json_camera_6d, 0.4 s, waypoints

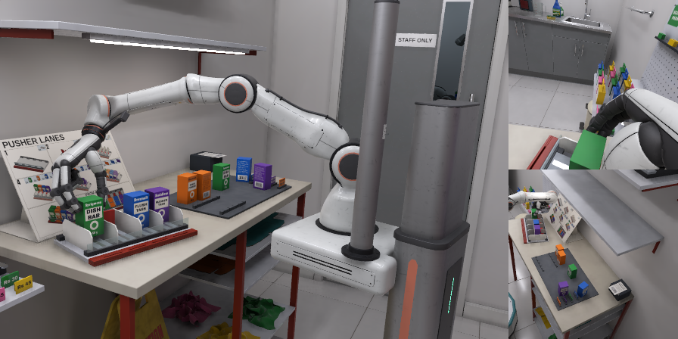R -441 88 1265, 27 96 -5, -65 14 -75, 53, tips 22 29 177, 34 103 178, 9 103 178, -15 61 80, -31 59 72. Base. Camera 513, 5 -97 -22
{"arm": {"position": [-0.441, 0.088, 1.265], "rotation": [0.709, -0.235, -0.665, -0.651, 0.143, -0.745], "gripper": 0.053, "thumb": [0.022, 0.029, 0.177], "index": [0.034, 0.103, 0.178], "middle": [0.009, 0.103, 0.178], "ring": [-0.015, 0.061, 0.080], "little": [-0.031, 0.059, 0.072]}, "base": [0.000, 0.000, 0.000]}

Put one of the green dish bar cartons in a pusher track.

{"arm": {"position": [-0.442, 0.102, 1.268], "rotation": [0.708, -0.232, -0.668, -0.659, 0.126, -0.742], "gripper": 0.038, "thumb": [0.022, 0.038, 0.175], "index": [0.033, 0.098, 0.178], "middle": [0.009, 0.098, 0.177], "ring": [-0.015, 0.061, 0.079], "little": [-0.030, 0.059, 0.072]}, "base": [0.000, 0.000, 0.000]}
